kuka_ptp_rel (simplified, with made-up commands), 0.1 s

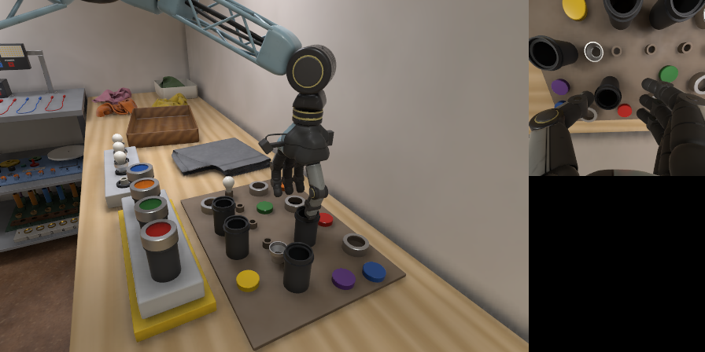R joints 14 70 -67 97 -109 -67 49, 459 -576 925, 0 1 -100, 88 47 0, 79, tips 0 -52 176, 30 50 178, 0 50 178, -30 50 178. Torso joints 583. Camera -123 -554 1279, 88 9 -46, 11 -99 2

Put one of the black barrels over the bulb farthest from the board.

PTP_REL {A1 0.73, A2 0.35, A3 0.19, A4 -0.71, A5 0.08, A6 -0.04, A7 -0.09}
GRIP(79.4)
